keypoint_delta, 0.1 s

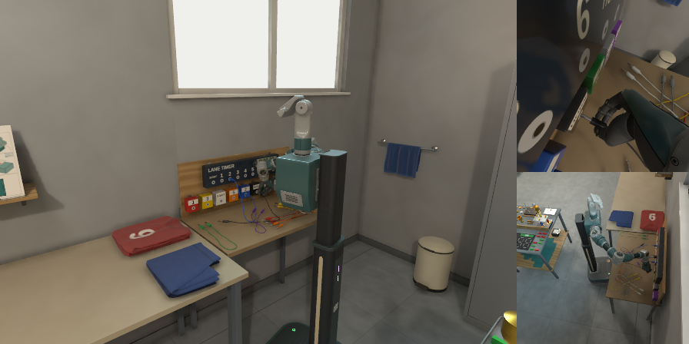R 20 681 1952, -40 91 13, 77 26 58, 9, tips 15 34 124, 24 57 126, 6 58 125, -10 42 56, -22 41 51. Base. Camera 1556, 0 26 96, 100 0 0

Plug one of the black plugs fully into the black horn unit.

R501496503505501508491497497t502519493i497491496m500491496r500499500l500500500 B500500500
